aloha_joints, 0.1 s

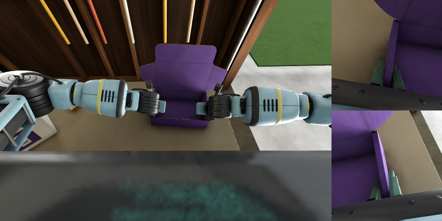R joints 89 43 -103 118 35 -76 91, 470 -188 887, 52 -7 -85, -7 -100 4, 11. L joints 92 22 -105 105 40 -75 89, 488 57 885, 53 0 -85, -11 -99 -6, 13. Torso joints 488. Base. Head 0 56. Camera 118 1 1400, 56 0 -83, 0 -100 0
[1.603, 0.381, -1.837, 1.834, 0.696, -1.310, 1.554, 0.12, 1.549, 0.748, -1.796, 2.052, 0.617, -1.320, 1.587, 0.10, 0.488, 0.000, 0.000, 0.000, -0.001, 0.977]

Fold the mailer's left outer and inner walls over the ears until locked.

[1.578, 0.358, -1.868, 1.803, 0.623, -1.314, 1.589, 0.10, 1.545, 0.750, -1.806, 2.056, 0.581, -1.326, 1.598, 0.08, 0.486, 0.000, 0.000, 0.000, 0.000, 0.977]
